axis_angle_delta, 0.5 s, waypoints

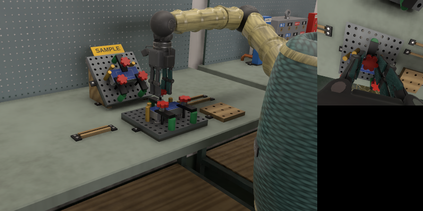R 498 -337 120, -1 1 -100, -67 -74 0, 37. Base. Camera 342 773 489, 14 -92 -36, -99 -16 3

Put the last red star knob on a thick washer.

position: 0.0 0.1 -0.7; rotation: -0.81 -0.47 0.35 0.9; gripper: 0.0
base: 0.0 0.0 0.0
